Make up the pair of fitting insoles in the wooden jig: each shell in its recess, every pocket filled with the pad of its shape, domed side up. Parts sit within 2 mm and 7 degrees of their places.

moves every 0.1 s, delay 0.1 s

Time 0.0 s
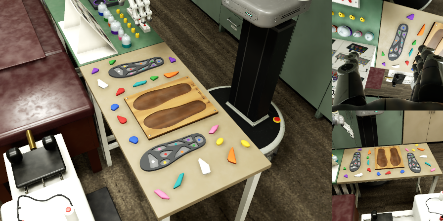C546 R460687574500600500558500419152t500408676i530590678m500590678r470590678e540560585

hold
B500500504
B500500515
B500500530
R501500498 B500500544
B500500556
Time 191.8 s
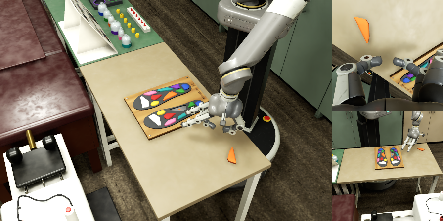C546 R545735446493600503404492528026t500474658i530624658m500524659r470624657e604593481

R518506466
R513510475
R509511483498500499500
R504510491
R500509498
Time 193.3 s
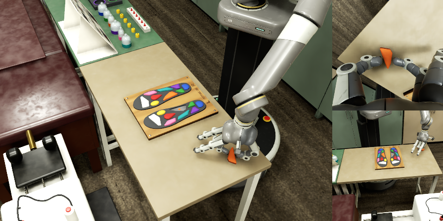C546 R556747426494600502404494528026t500474658i530624658m500524659r470625657e609607475

hold
R500501500
Rt500504500i500501499m500497500
Rt500505500m500496500
hold
Rt500504500m500496500
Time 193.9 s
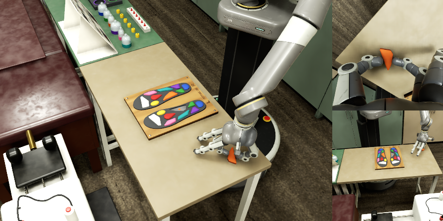C546 R556748426494600502404494528022t500477658i530624658m500522659r470625657e608608474

Rt500498500m500500501
Rt500499499i500499500m500498499r500497503
Ri500498502r500494505
Rt500501499i500497502m500497499r500493506
Ri500499501r500496503
Rr500495503
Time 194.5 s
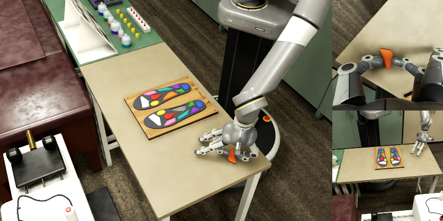C546 R556748426494600502404494528019t500477657i530618663m500520660r470619662e608608474

Ri500501499r500496503
R499499500t500502500r500495503
R499492500i500499501m500497499r500495503
R499484501500499500500i500496503r500495504
R495480508500493500500t500503499i500495504r500495503
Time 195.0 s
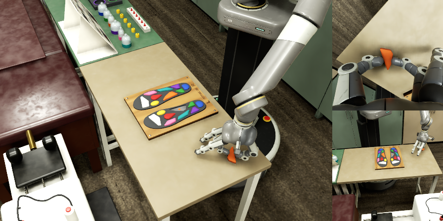C546 R556746426494600502404494528018t500477658i530618663m500519660r470612666e608607475

R489480515500485500500i500497502m500496499r500496503
R481482524499477500500i500497502r500496503
R475485532499471500500m500496498
R471489538500465500500i500497502r500498501
R469493540500462499500
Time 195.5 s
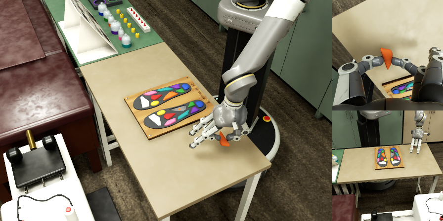C546 R547736438494600498401494488018t500478658i530613667m500519660r470607670e598592481

R470496538500464499500i500497502
R471498536500467499500
R473500534500468499500
R474500534500468499500i500498501r500499500
R474500534500468499500e452491523
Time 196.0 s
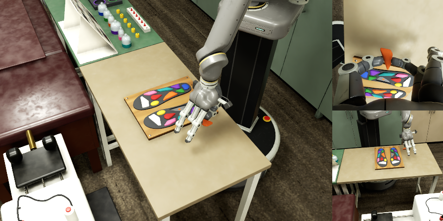C546 R531735459498600494430494428017t500478658i530610669m500519660r470606670e568578491

R473499535500468498500e454493525
R472500535500467498500i500497501e456495527
R473501533500469499500e460498527
R475502531500471499500e465500524
R480505525500476499500e471503518
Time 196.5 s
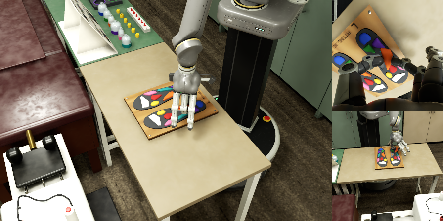C546 R516735477504600494485495401017t500478658i530605671m500519660r470605671e543575505

R486510518500483499500e477507510
R492512510500491499500
R497511503
R500509501
R500506500500500501500
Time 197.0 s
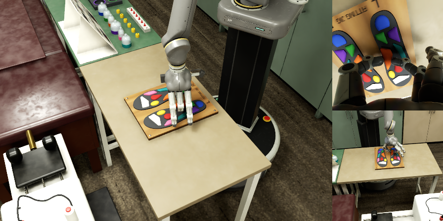C546 R510740484507600495507494400017t500478658i530605671m500519660r470605671e531578510

R500503500
hold
R501501500
hold
hold
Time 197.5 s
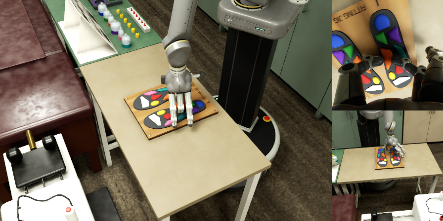C546 R510742484506600495507494400017t500478658i530605671m500519660r470605671e530579509

R500500500
R500503500501499503500
R500505500502499505500
R501505499501499504500
hold
R499501500
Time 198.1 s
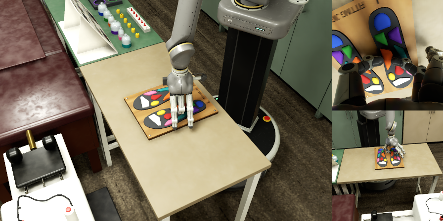C546 R511744484501600496509496400017t500478658i530605671m500519660r470605671e533580506

R499501500500500501500
R500502500500500503500
R501502500500500505500m500498499
Rt500501500m500499500
Rt500499500m500501500
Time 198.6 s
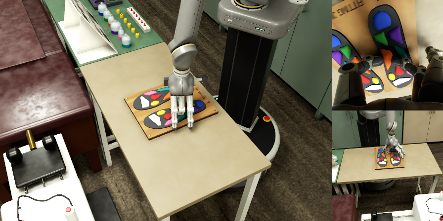C546 R510745484498600496509496400017t500478658i530605671m500519660r470605671e535581504

Rt500497500m500502500
Rt500496500m500504500
R500500500i500506496r500507496
Ri500512493m500503500r500513492
Ri500512492r500515490
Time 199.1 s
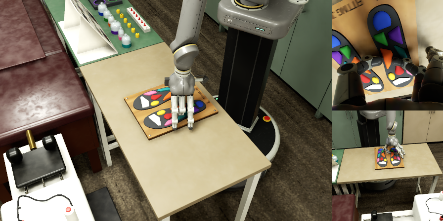C546 R510745484496600496509497400022t500475658i530605671m500521660r470605671e535581503

Ri500511492r500512491
Ri500508493r500508494
Ri500507494r500505496
hold
hold
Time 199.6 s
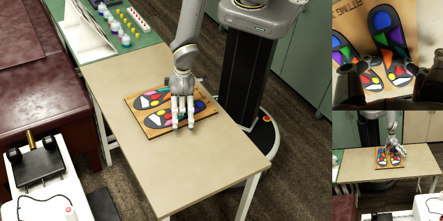C546 R510745484496600496509497400026t500474658i530622659m500523660r470624658e535581503

R500493500t500493500m500507500r500503497
R500483500r500504496
R501472501t500494500
R502465502501500500500r500504496
R503457503502500499500r500503497
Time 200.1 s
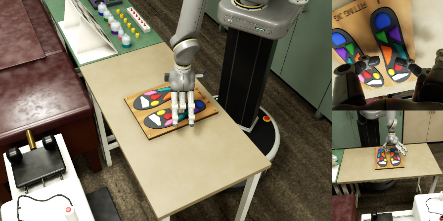C546 R510738484496600496509496400038t500468658i530624657m500529660r470622660e539575506

R504452504502500498500
R505451506502500498500
R506453507502500498500
R505460505502500498500r500503497
R503470504502501498500
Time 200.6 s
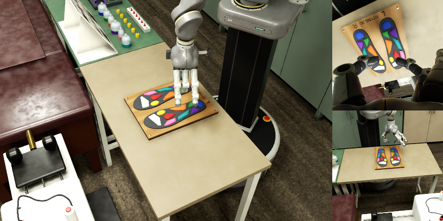C546 R513712487498600498509498400040t500467658i530624657m500530660r470621660e556559520

R502481502i500501500
R501489501502500499500r500503497
hold
hold
Rr500503497
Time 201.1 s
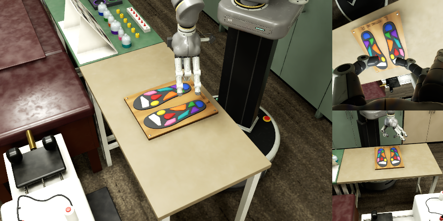C546 R514702488500600500509500400040t500467658i530625657m500530660r470619662e561555527

hold
Rr500503497
Rr500507494
hold
hold
hold
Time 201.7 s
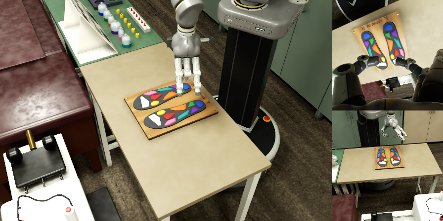C546 R514702488500600501509501400040t500467658i530625657m500530660r470621660e561555526

hold
hold
hold
hold
hold
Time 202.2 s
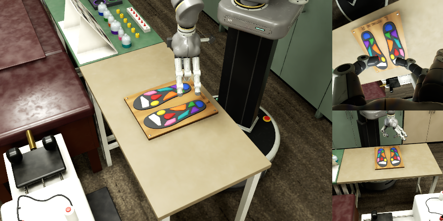C546 R514702488500600501509501400040t500467658i530625657m500530660r470625657e561555526

hold
hold
hold
